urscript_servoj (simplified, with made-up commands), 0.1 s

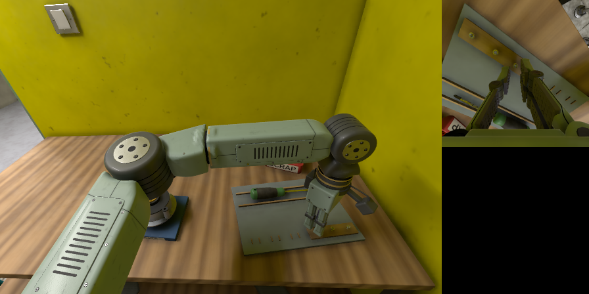R joints -17 101 88 89 79 92 48, 720 -259 47, 0 0 -100, -87 49 0, 16. Torso joints 608. Base. Camera 359 -165 511, 75 30 -58, 33 -94 -6
servoj([-0.3025, 1.7573, 1.5415, 1.5466, 1.3838, 1.6044, 0.8347])
rq_move(220)
set_torso([0.608])
set_base([0.000, 0.000, 0.0000])

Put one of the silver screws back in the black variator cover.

servoj([-0.3036, 1.7440, 1.5540, 1.5539, 1.3971, 1.5905, 0.8307])
set_base([0.000, 0.000, 0.0001])
